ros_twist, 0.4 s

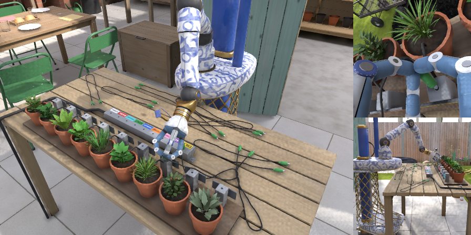R 668 255 121, 86 19 -46, -34 -47 -82, 0, tips 0 -5 135, 12 4 133, -6 5 134. Base. Camera 1142 674 736, -64 -50 -58, -60 80 -1

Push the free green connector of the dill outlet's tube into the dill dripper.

twist: {linear: {x: -0.001, y: -0.001, z: 0.005}, angular: {x: 0.00, y: 0.00, z: 0.00}}
gripper: {position: 0.000}
thumb: {thumb_x: 0.000, thumb_y: 0.000, thumb_z: 0.000}
index: {index_x: 0.000, index_y: 0.000, index_z: 0.000}
middle: {middle_x: 0.003, middle_y: -0.003, middle_z: -0.001}
cmd_vel: {linear: {x: 0.000, y: 0.000}, angular: {z: 0.000}}
